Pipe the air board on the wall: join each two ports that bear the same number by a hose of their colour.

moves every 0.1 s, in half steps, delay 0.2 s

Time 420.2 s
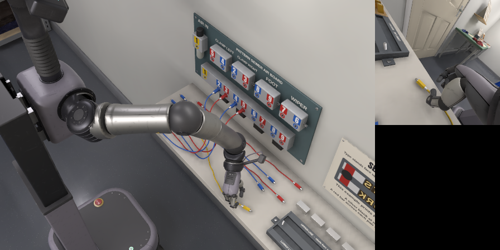C551 R532805421528595486455500411011t514523591i514556591m505537562r492534555e491705427

R507494515497494494500t499496500i499505500
R518492531496490489500
R529492550493484483500
R537496560492482479500t500498500i500501500
R542498568492480475500
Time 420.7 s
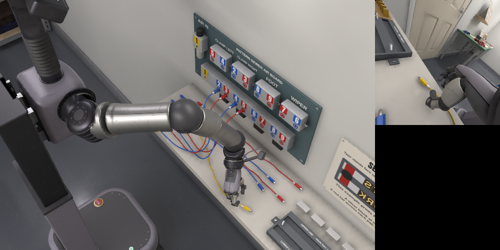C551 R535804425533593485459500409017t514519591i514561592m505537562r492534555e492704431

R543502570492480475500
R537506562492482479500
R529508552495486485500
R518506533496492490500
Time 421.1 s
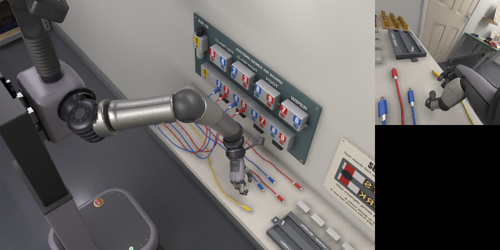C551 R542804435546588485468500405018t514518591i514561592m505537562r492534555e493706439

hold
hold
hold
R498498500
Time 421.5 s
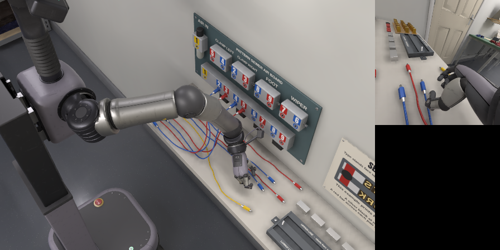C551 R546805440551585485473500404018t514518591i514561592m505537562r492534555e493709446

hold
R506502497
R517512493
R527522489
R530530487
R525530490
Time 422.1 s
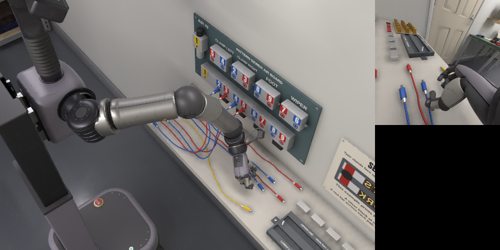C551 R547806440551585486473500404018t514518591i514561592m505537562r492534555e493710446

R513526494
R506520499
R505512503
R505506503
